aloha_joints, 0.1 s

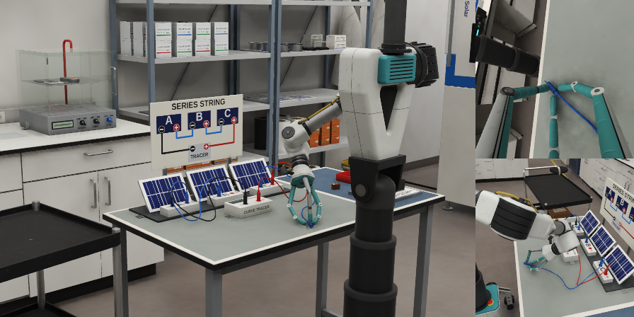R joints 78 46 -115 90 128 -70 63, 371 -189 13, -56 43 -71, 56 -43 -71, 19, tips 0 -17 199, 14 6 198, -15 5 198. Torso joints 468. Base. Camera -960 1460 687, 69 -69 -22, -70 -71 1
[1.361, 0.805, -2.005, 1.571, 2.240, -1.217, 1.097, 0.11, 0.000, -0.017, 0.199, 0.014, 0.006, 0.198, -0.015, 0.005, 0.198, 0.468, 0.000, 0.000, 0.000]

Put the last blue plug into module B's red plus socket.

[1.356, 0.801, -2.012, 1.570, 2.239, -1.205, 1.095, 0.13, 0.000, -0.017, 0.199, 0.015, 0.009, 0.199, -0.015, 0.009, 0.200, 0.467, 0.000, 0.000, 0.000]
